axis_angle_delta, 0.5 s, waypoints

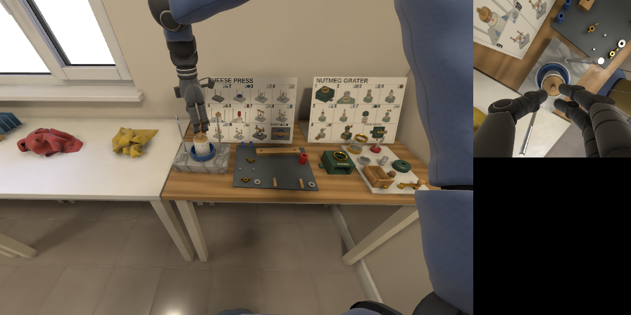R 710 76 995, 0 -1 -100, -92 -38 1, 14, tips 0 -20 177, 15 20 178, -15 14 176. Base. Head -6 42. Camera 140 -12 1348, 73 -8 -68, -11 -99 0

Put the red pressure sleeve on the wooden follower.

position: -0.9 -5.8 8.2; rotation: -0.78 0.62 0.02 2.2; gripper: 5.6; thumb: 0.0 -2.0 0.0; index: 0.0 1.8 0.0; middle: 0.0 2.4 0.2
base: 0.0 0.1 0.0
